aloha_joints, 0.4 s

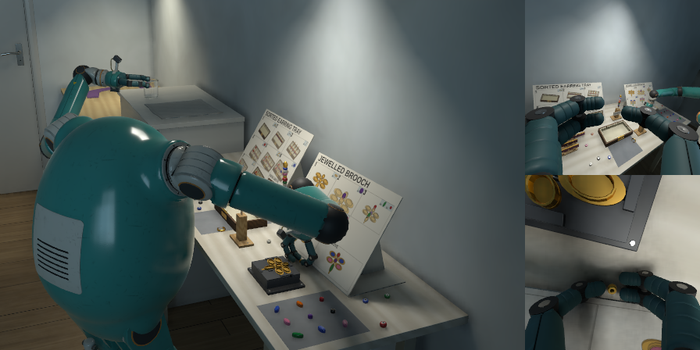R joints 44 61 -48 108 -114 86 154, 404 -277 -1, 1 0 -100, 24 97 0, 16, tips 0 -17 129, 12 16 130, -12 16 130. L joints 35 61 30 80 -57 88 -131, 470 410 436, 47 -88 -8, -88 -47 11, 21, tips 0 20 129, 12 -18 130, -12 -18 130. Torso joints 484. Base. Camera -928 -1116 846, 76 56 -34, 60 -80 2
[0.604, 1.058, 0.519, 1.389, -0.986, 1.536, -2.280, 0.16, 0.000, 0.020, 0.129, 0.012, -0.018, 0.130, -0.012, -0.018, 0.130, 0.775, 1.066, -0.846, 1.886, -1.982, 1.499, 2.691, 0.13, 0.000, -0.017, 0.129, 0.012, 0.016, 0.130, -0.012, 0.016, 0.130, 0.484, 0.000, 0.000, 0.000]

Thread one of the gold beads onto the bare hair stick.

[0.605, 1.059, 0.519, 1.390, -0.986, 1.535, -2.279, 0.16, 0.000, 0.020, 0.129, 0.012, -0.018, 0.131, -0.012, -0.018, 0.131, 0.773, 1.065, -0.848, 1.883, -1.986, 1.497, 2.690, 0.03, 0.000, -0.010, 0.129, 0.012, 0.009, 0.130, -0.012, 0.009, 0.131, 0.484, 0.000, 0.000, 0.000]
